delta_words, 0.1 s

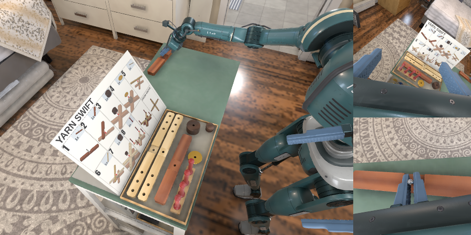R -54 736 970, -58 80 12, 19 0 98, 7. L 194 315 126, -86 50 13, 3 -21 98, 110. Base. Camera 777, 2 80 60, 100 -2 0

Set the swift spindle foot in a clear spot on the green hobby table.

R up 9 near 1 tipaway 0 close 7 L right 0
